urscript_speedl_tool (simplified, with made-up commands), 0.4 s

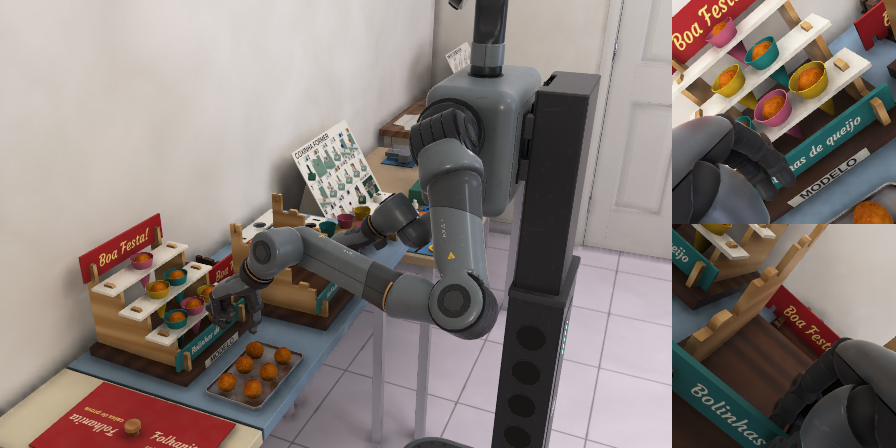R 1 759 1364, -13 99 6, -93 -14 34, 1, tips 17 37 123, 24 54 124, 6 53 124, -13 54 121. L -199 725 1109, 1 100 0, 91 -1 -41, 46, tips 16 -15 124, 26 -78 125, 6 -78 124, -13 -40 67. Base. Camera 837, 0 42 91, 100 1 0

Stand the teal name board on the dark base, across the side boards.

right: speedl(in_tool([0.001, -0.005, 0.028, 0.09, 0.02, 0.00]), a=5)
right: rq_move(255)
right: set_thumb([-0.004, -0.022, 0.010])
right: set_index([0.001, 0.013, 0.005])
right: set_middle([0.000, 0.008, 0.005])
right: set_ring([0.000, 0.000, 0.000])
left: speedl(in_tool([0.000, 0.000, 0.000, 0.00, 0.00, 0.00]), a=5)
left: rq_move(132)
left: set_thumb([0.000, 0.000, 0.000])
left: set_index([0.000, 0.000, 0.000])
left: set_middle([0.000, 0.000, 0.000])
left: set_ring([0.000, 0.000, 0.000])
set_base([0.000, 0.000, 0.000])
